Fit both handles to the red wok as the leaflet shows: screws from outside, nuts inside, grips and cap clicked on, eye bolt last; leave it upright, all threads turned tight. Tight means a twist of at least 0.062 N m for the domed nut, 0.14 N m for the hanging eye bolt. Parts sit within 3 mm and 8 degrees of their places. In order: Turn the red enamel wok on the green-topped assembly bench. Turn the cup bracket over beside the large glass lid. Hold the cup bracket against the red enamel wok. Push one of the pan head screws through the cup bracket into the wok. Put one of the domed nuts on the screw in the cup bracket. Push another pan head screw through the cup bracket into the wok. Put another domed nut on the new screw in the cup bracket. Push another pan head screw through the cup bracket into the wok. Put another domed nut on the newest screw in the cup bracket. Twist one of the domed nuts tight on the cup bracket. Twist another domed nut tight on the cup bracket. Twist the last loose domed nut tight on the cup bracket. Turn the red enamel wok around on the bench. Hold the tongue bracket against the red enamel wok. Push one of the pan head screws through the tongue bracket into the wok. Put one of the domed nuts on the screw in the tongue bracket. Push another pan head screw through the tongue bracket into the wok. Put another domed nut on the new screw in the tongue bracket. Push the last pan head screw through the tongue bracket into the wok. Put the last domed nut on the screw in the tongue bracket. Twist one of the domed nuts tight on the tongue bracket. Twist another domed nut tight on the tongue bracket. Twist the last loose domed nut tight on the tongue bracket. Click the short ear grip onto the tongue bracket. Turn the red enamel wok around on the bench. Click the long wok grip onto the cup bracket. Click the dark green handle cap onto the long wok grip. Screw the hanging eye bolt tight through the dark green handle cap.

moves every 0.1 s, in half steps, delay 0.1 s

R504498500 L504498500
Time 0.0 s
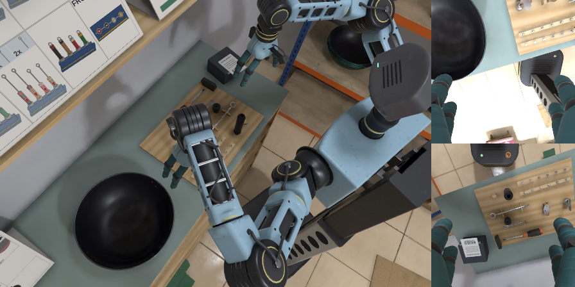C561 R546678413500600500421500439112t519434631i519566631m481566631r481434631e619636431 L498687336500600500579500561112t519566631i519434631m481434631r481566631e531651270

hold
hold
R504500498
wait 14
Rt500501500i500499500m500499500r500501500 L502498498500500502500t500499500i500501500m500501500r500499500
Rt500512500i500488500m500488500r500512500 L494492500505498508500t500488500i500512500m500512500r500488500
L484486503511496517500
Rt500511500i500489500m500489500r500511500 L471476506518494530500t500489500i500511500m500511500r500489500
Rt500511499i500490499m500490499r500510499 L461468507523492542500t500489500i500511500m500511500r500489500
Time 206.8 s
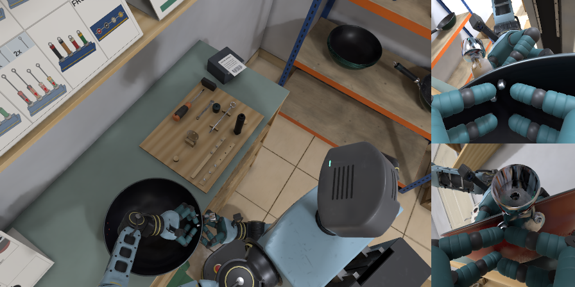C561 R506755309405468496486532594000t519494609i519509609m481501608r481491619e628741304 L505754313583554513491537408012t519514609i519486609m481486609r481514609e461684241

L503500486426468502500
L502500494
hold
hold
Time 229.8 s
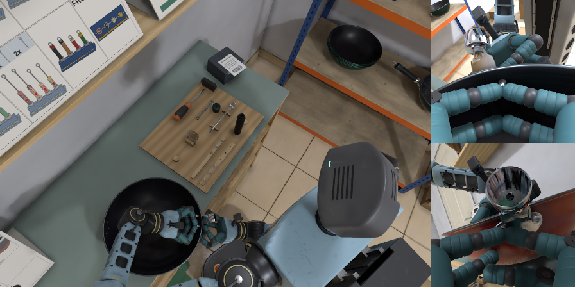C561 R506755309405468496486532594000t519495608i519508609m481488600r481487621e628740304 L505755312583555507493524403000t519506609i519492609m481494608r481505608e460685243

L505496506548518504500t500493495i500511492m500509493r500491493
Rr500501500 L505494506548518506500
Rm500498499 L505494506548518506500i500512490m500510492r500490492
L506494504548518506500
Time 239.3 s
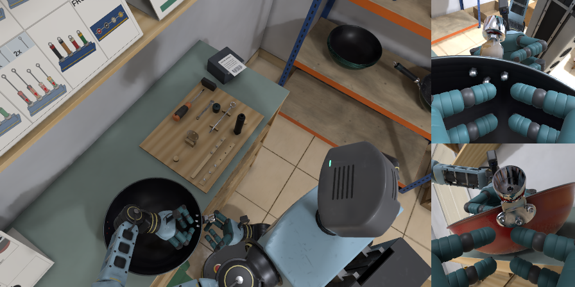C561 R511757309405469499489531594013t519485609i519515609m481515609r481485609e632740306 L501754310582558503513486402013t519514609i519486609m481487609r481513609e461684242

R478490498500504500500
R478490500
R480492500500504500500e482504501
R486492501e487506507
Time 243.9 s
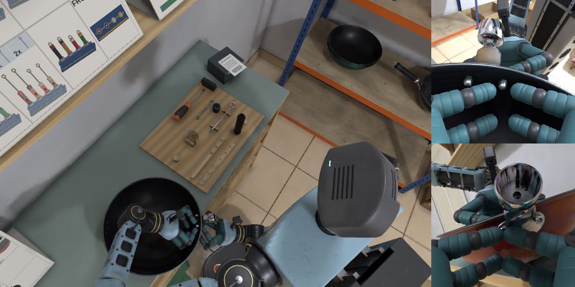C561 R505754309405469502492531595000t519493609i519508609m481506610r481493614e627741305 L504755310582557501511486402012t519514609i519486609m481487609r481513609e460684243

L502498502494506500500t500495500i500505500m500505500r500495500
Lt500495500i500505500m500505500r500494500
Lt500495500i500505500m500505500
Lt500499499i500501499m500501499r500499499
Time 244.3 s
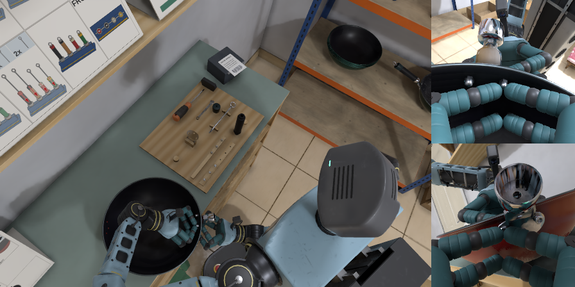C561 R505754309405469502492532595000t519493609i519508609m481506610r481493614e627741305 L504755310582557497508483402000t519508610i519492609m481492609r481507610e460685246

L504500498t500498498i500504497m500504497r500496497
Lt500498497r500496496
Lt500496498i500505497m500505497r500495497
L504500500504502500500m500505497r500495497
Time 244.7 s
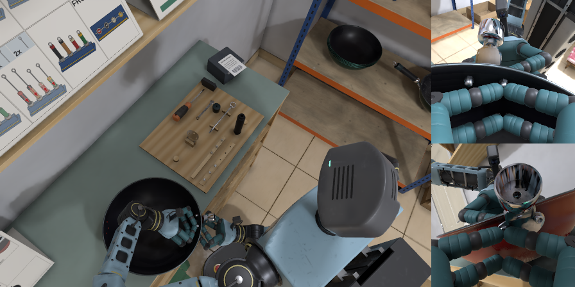C561 R505754309405469502492532595000t519493609i519508609m481506610r481493614e627741305 L504755310582557497508483402000t519507609i519493609m481494609r481506609e460685246

L504500502516506499500t500495497i500506496m500506496r500494496
L504500504530512498500i500507496
L505500506540516499500
L505500506544518500500t500494496i500508494m500507495r500493495
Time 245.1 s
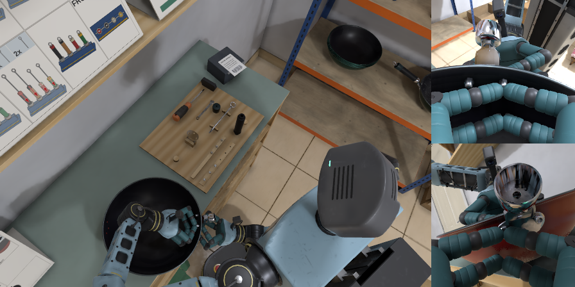C561 R505754309405469502492532595000t519493609i519508609m481506610r481493614e627741305 L504755310583556500504493400000t519507609i519492609m481494609r481506609e460685245

L505500508546520498500
L505500508546520498500i500509494r500492494
L507500509546520498500m500508494
L507498509546520500500t500493495i500510493m500509493r500491493
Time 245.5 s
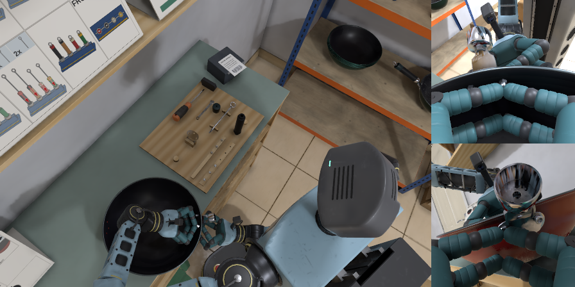C561 R505754309405469502492531595000t519493609i519508609m481506610r481493614e627741305 L504755312584555505494518402000t519507609i519493609m481494608r481505609e460685244

L505498506548520502500
L505498506548520504500t500492494i500511492m500510492r500490492
L505496506548518504500
L505496506548518504500i500512491m500511491r500489491
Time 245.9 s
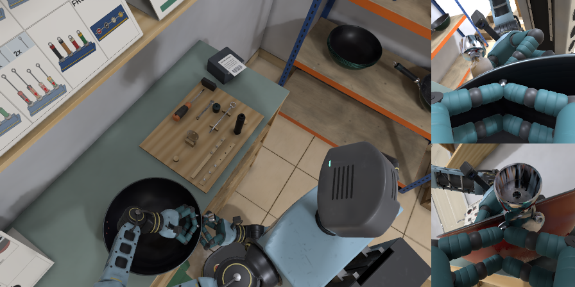C561 R505754309405469502492531595000t519493609i519508609m481506610r481493614e627741305 L504755313584553510483543411000t519507609i519493609m481495608r481505609e461686242

L505496506548518504500
L505496506548518506500t500491493i500513490r500488490
L506494504548516506500t500491492i500513489m500512490r500488489
L508494505548516506500
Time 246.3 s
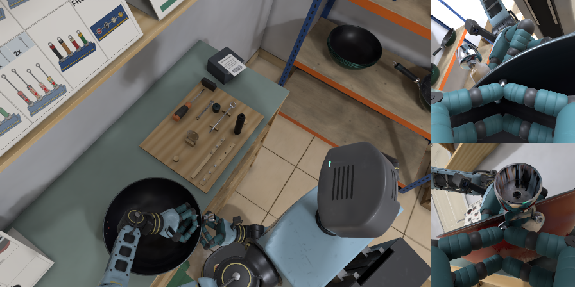C561 R505754309405469502492531595000t519493609i519508609m481506610r481493614e627741305 L505754314584552515474564428000t519507609i519493609m481495608r481505609e461686241

L508494505548516504500t500490491i500514488m500513488r500487488
L508494505548516504500
L508494503548516504500t500489491i500515488m500514488r500486488
L508494503548518504500
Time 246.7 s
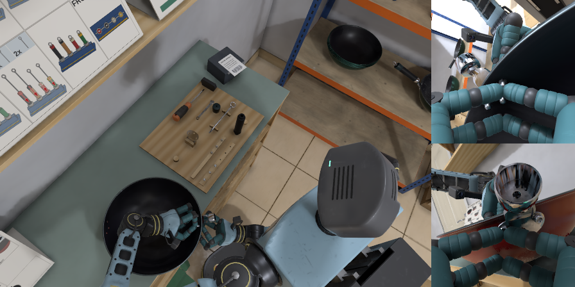C561 R505754309405469502492531595000t519493609i519508609m481506610r481493614e627741305 L505753315585549520468578446000t519507609i519493609m481495608r481505608e462686239

L508494503548518502500t500488490i500516486m500515487r500485486
L508494503548520502500
L508494501548520502500t500488489i500517485m500515486r500484485
L508494501544518502500
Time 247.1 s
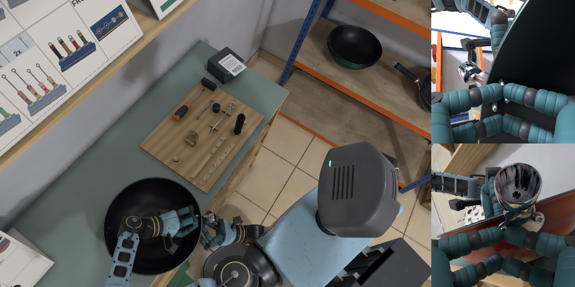C561 R505754309405469502492531595000t519493609i519508609m481506610r481493614e627741305 L505751316587544524462589475000t519507609i519493609m481495608r481505608e463686238

L506496500532512501500t500487488i500518484m500516485r500483484
hold
Li500519483m500517483r500483483
Lt500486487r500482482
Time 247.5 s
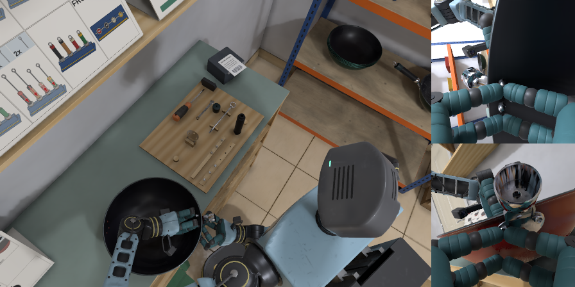C561 R505754309405469502492531595000t519493609i519508609m481506610r481493614e627741305 L506751316588540525461592493000t519507609i519493609m481495608r481505608e463687238

hold
Lt500486486i500520481m500518481r500482481
L504500500508504501500
L506496500522510502500t500485485i500520480m500519480r500481480
L506494498536514501500
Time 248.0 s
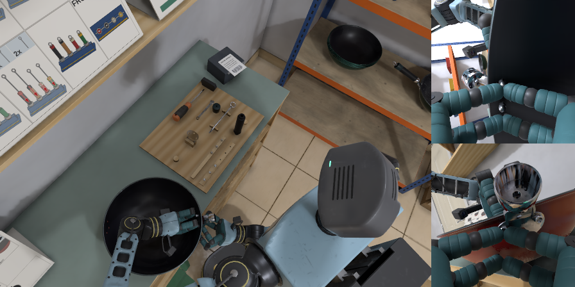C561 R505754309405469502492531595000t519493609i519508609m481506610r481493614e627741305 L506750316588539525460592496000t519507609i519493609m481495608r481505608e463687238

L508494499546518502500t500484484i500521479m500519479r500480478
L508494499548518500500
L508494497550520500500i500522478m500520478r500480477
L508494497550520500500e495500512
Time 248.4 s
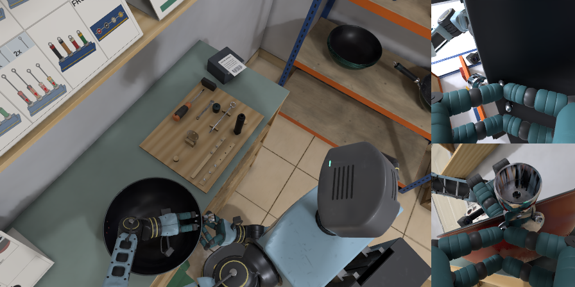C561 R505754309405469502492531595000t519493609i519508609m481506610r481493614e627741305 L506749316590535526460590518000t519507609i519493608m481495608r481504608e462688238

L508494497550520502500t500483483i500522477m500521477r500479476e495500514
L506494496550522502500e495502514
L508494495548522502500t500483482i500523476m500521476r500479475
L508494495548524502500
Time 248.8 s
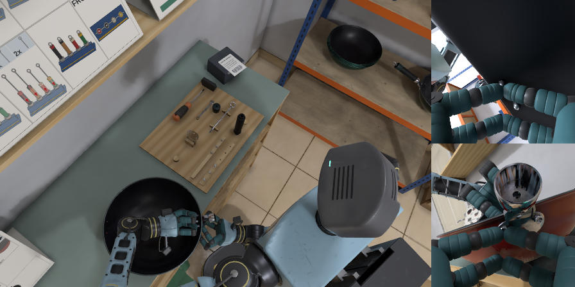C561 R505754309405469502492531595000t519493609i519508609m481506610r481493614e627741305 L507748315593528523464579549000t519507609i519493608m481496608r481504608e462688240

L508494495548524502500t500482480i500523474m500522474r500478473
L506496495548524502500
L507496493548524502500
L506496495542520501500
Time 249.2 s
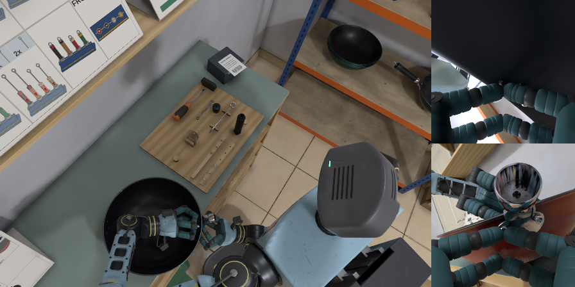C561 R505754309405469502492531595000t519493609i519508609m481506610r481493614e627741305 L507747314596523517472563572000t519507609i519493608m481496608r481504608e461689243

hold
hold
L504500498504502500500
hold
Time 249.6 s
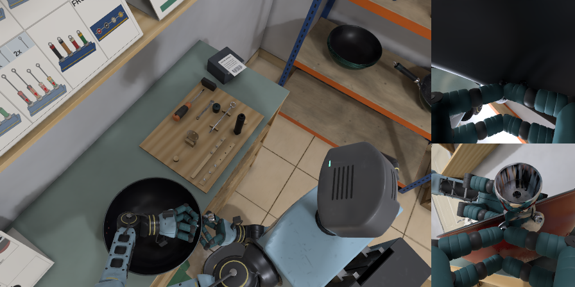C561 R505754309405469502492531595000t519493609i519508609m481506610r481493614e627741305 L508746314597521514477551583000t519507609i519493608m481496608r481504608e461690244

hold
Lt500489491i500514489m500513488r500486488
Lt500499500i500499500m500499500r500499500
Lt500502500i500498500m500498500r500502500
Lt500505500i500495500m500496500r500504500
Lt500508500i500493500m500494499r500507499
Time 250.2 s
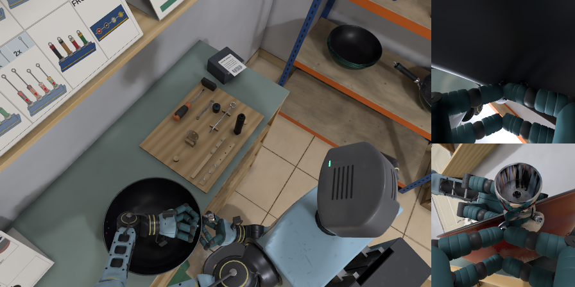C561 R505754309405469502492531595000t519493609i519508609m481506610r481493614e627741305 L508746313597522513477551583000t519508609i519492608m481493609r481506609e461690244

Li500495501m500494500r500507500
hold
hold
hold
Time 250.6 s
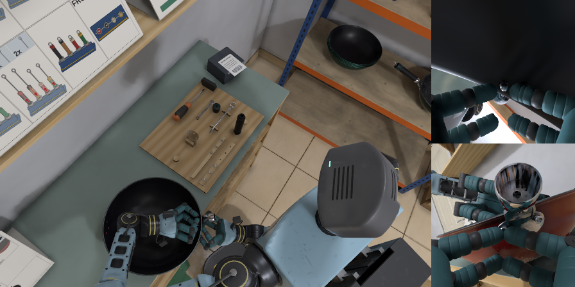C561 R505754309405469502492532595000t519493609i519508609m481506610r481493614e627741305 L508746313597522514477551583011t519514609i519487609m481487609r481513609e461690244

L504500500
L500502502480486498500
L493504507442460495500
L489508509406440494500
L489512509384434495500
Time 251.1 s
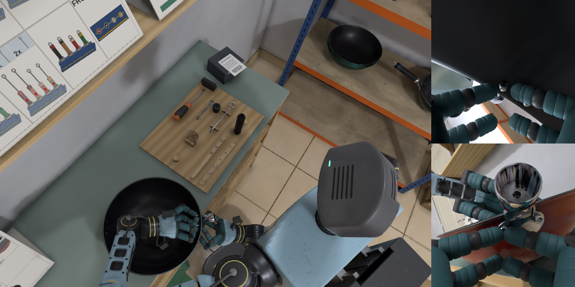C561 R505754309405469502492532595000t519493609i519508609m481506610r481493614e627741305 L507747314595523520469564570012t519515609i519487609m481487609r481514609e461690242

L491514507376436494500t500499500
L494516505374442494500
L494518502374446492500
L494518500372450490500
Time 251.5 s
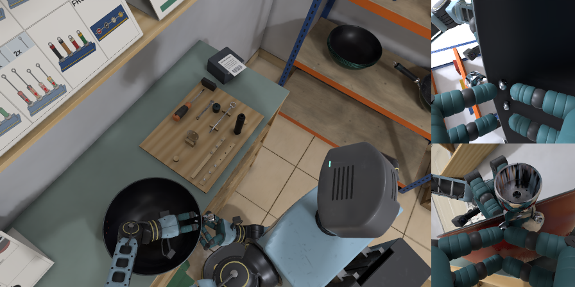C561 R505754309405469502492531595000t519493609i519508609m481506610r481493614e627741305 L505750315587539531459591502011t519514609i519487609m481487609r481514609e464686235

L495518494373452488500
L497518492371454484500
L499516486371454484500
L501514484371450484500e485496535
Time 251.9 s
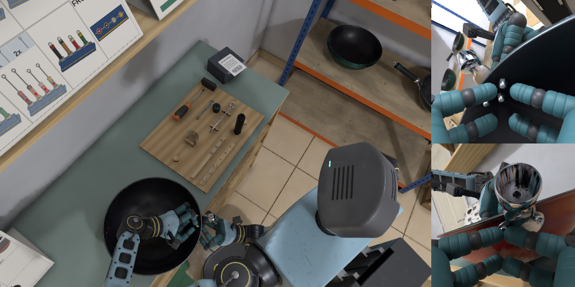C561 R505754309405469502492531595000t519493609i519508609m481506610r481493614e627741305 L504753314583551521474570433011t519514609i519487609m481487609r481514609e463686237

L504510480370448489500e487492531
L504506478370446495500e490492527
L504502480392454501500
L503500488430470502500
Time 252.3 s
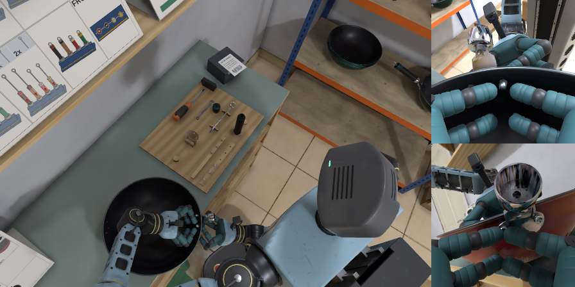C561 R505754309405469502492532595000t519493609i519508609m481506610r481493614e627741305 L504755311583555508499516401011t519514609i519487609m481487609r481514609e461685242

hold
hold
hold
hold
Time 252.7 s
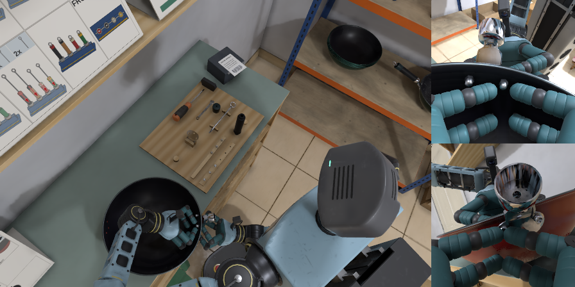C561 R505754309405469502492531595000t519493609i519508609m481506610r481493614e627741305 L504755310582557501512486402011t519514609i519487609m481487609r481514609e460685243

L502498504522514500500
L501498508544528500500
L503498510562534497500
L503498510566534497500
L503498508550522498500
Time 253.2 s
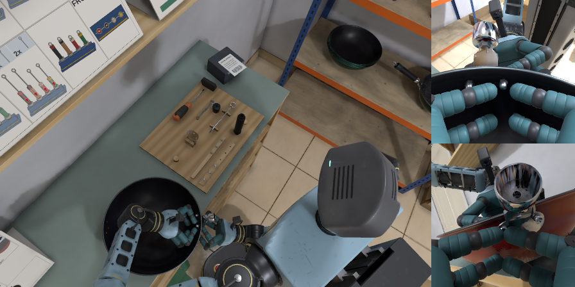C561 R505754309405469502492531595000t519493609i519508609m481506610r481493614e627741305 L504755311583556502501504400011t519514609i519487609m481487609r481514609e460685244

hold
hold
hold
hold
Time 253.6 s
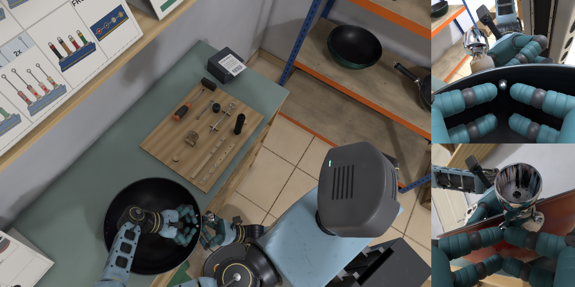C561 R505754309405469502492531595000t519493609i519508609m481506610r481493614e627741305 L504755312583555506491525404011t519514609i519487609m481487609r481514609e461686243

hold
Lt500495500i500505500m500505501r500495500
hold
Lt500495500i500505500m500505500r500495500
Lt500495500i500505500m500505500r500495500
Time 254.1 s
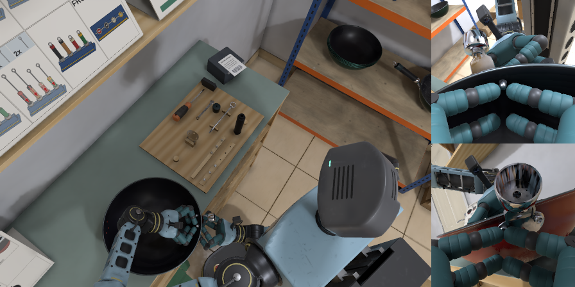C561 R505754309405469502492531595000t519493609i519508609m481506610r481493614e627741305 L504755312584555507491525404005t519511609i519489609m481489609r481511609e461686243

Lt500495500i500505500m500505500r500495500
Lt500498499i500503498m500503498r500497498
Lt500499497i500504496m500503497r500497497
Lt500496497i500506496m500505497r500495497
Lm500505497r500495497
Li500507496m500505497
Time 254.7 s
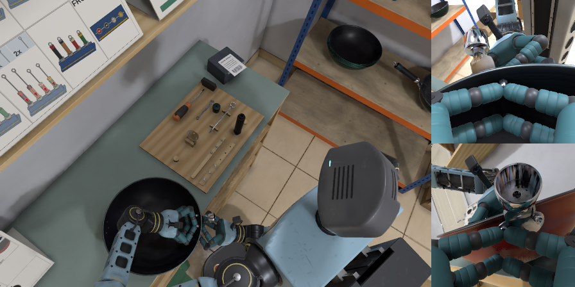C561 R505754309405469502492531595000t519493609i519508609m481506610r481493614e627741305 L504755312584555507491525404000t519507609i519492610m481494609r481506609e461686243

Lt500495497i500508495m500505496r500495496
Lm500506496r500494496
Li500509493m500507495r500493495
hold
L504498500508504501500t500494496i500510493m500508495r500492495
L504498504522510500500t500494495i500511492m500508494r500492494
L505498506536516501500
L505496506544518502500t500493495i500512491m500509493r500491493
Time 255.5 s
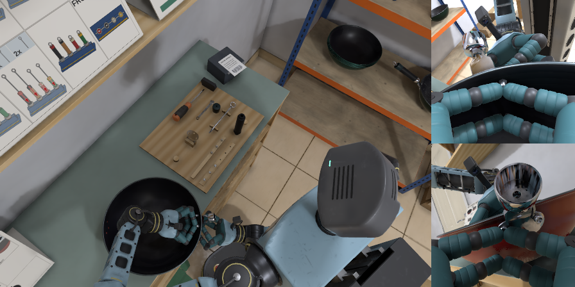C561 R505754309405469502492531595000t519493609i519508609m481506610r481493614e627741305 L504755312584554508488531406000t519507609i519492610m481495609r481506609e461686243

L505496506546520504500
L505496506548520504500t500492494i500513490m500510492r500490492
L505496506548518506500
L505494506548518504500i500514489m500511491r500489491
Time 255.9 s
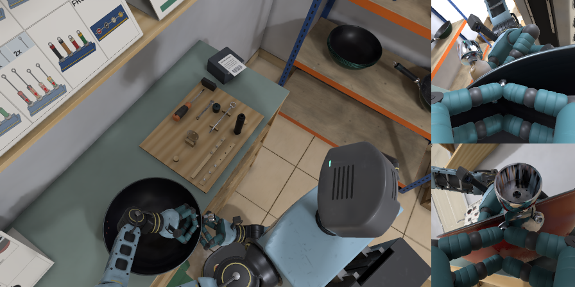C561 R505754309405469502492531595000t519493609i519508609m481506610r481493614e627741305 L504754313584553512478553418000t519507609i519493610m481495608r481506608e461686241

L506494504548516506500
L506494504548516504500t500491493i500514488m500512490r500488490
L508494505548516504500
L508494505548516504500i500515487
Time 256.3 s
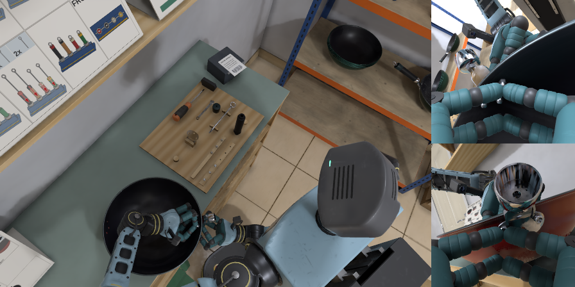C561 R505754309405469502492531595000t519493609i519508609m481506610r481493614e627741305 L505753315584551518470572438000t519507609i519493610m481495608r481505608e462686239

L508492503548516504500
L508492503548518504500t500491493i500516485m500513488r500487488
L508492503548518502500
L508492503546520502500
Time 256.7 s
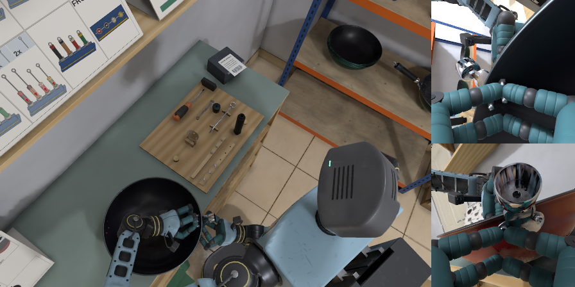C561 R505754309405469502492531595000t519493609i519508609m481506610r481493614e627741305 L505752315585547523463585462000t519506608i519493610m481495608r481505608e463686238

L508492501546520502500t500490492i500517484m500514487r500486487
L508492501546520502500t500489492i500518483r500485487
L508492501546520500500i500518482m500515486r500485486
L508492501546518500500
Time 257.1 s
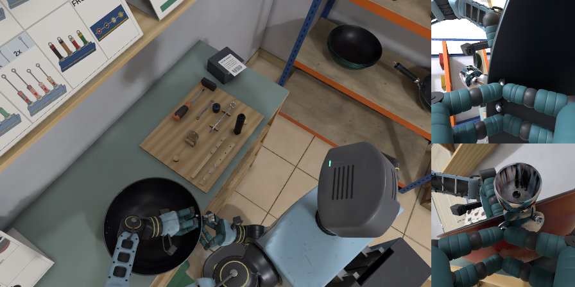C561 R505754309405469502492531595000t519493609i519508609m481506610r481493614e627741305 L506751316587542525460590485000t519506609i519493610m481495608r481505608e463687238

L508492499548518500500t500488491i500519481m500516485r500484485
L508492499548518500500
L508492499548518500500t500488490i500520479m500517483r500483483
L508492497546518500500
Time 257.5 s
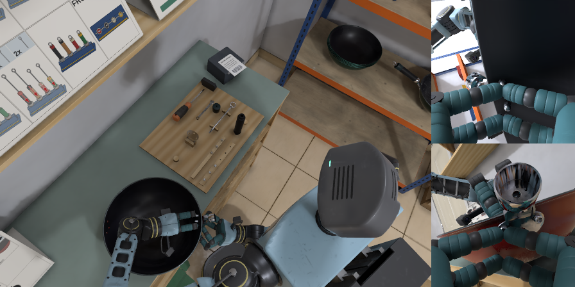C561 R505754309405469502492531595000t519493609i519508609m481506610r481493614e627741305 L506750316590536526460591513000t519506609i519493610m481495608r481505608e463688238

L506494496538516501500t500487490i500521478
L506496498526510500500t500487489i500521477m500518482r500482482
hold
Li500522476m500518481r500481481
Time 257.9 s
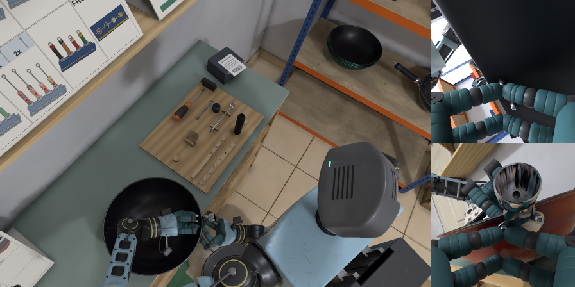C561 R505754309405469502492531595000t519493609i519508609m481506610r481493614e627741305 L507748315592530525462585537000t519506609i519493610m481496608r481505608e462689239

Lt500486488i500522475m500519480r500481480
hold
L504500498502502500500t500485487i500522474m500519479r500481479
L506498498514508501500i500523473m500520478r500480478
L506496496528514502500
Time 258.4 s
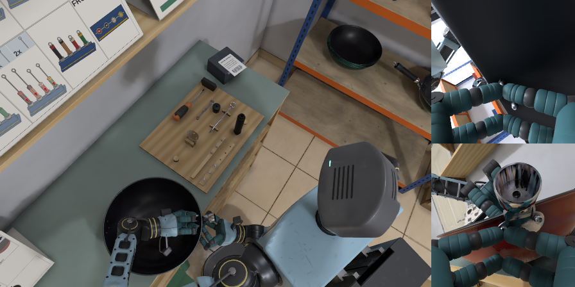C561 R505754309405469502492531595000t519493609i519508609m481506610r481493614e627741305 L507748315592530525463584539000t519506609i519493610m481496608r481505608e462689239

L508494497540520501500t500485486i500523471m500520477r500480477
L508494495546522502500e495502514
L508494495548524502500t500484486i500524470m500521476r500479476
L506494495548524502500
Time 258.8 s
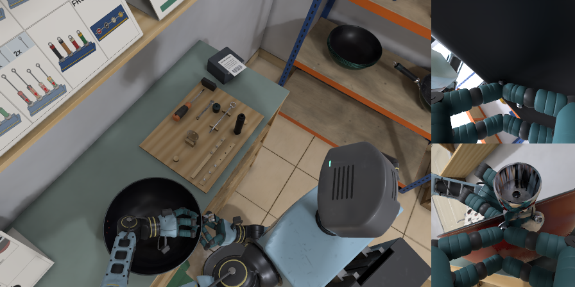C561 R505754309405469502492531595000t519493609i519508609m481506610r481493614e627741305 L507747315594526521467573560000t519506608i519493610m481496608r481505608e462690240

L507494493548524502500t500484485i500524468m500521474r500479475
L507496493548524502500
L507496493548524502500t500483484i500524466m500522473r500478473
L507496493548524502500
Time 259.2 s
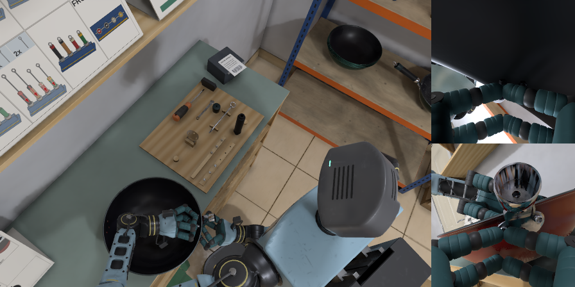C561 R505754309405469502492531595000t519493609i519508609m481506610r481493614e627741305 L508746314596522514475554580000t519506608i519493610m481496608r481505608e461691243

L507496493550524502500
L507496491550522502500
L507498491550522500500
L507498491546520500500
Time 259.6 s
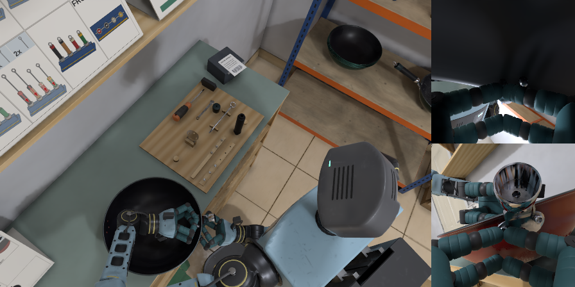C561 R505754309405469502492531595000t519493609i519508609m481506610r481493614e627741305 L508746312598521508486530594000t519506608i519493610m481496608r481505608e461692245

L505498492534514499500
hold
L504500498
hold
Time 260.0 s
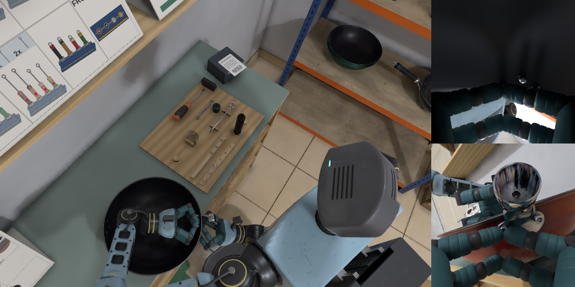C561 R505754309405469502492531595000t519493609i519508609m481506610r481493614e627741305 L508746311598519504493512599000t519506608i519493610m481496608r481505608e461693246

hold
L504500496516508499500
L504500494530514498500
L505500492542518497500
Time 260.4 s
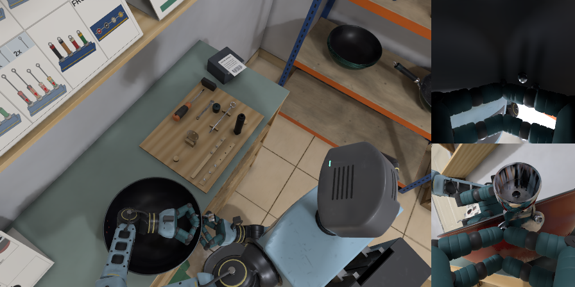C561 R505754309405469502492531595000t519493609i519508609m481506610r481493614e627741305 L508746311598519504494510599000t519506608i519493610m481496608r481505608e461693246

R502498500 L505500490546520498500
L505502490548520498500
L503502490550522498500
L503502490550522498500
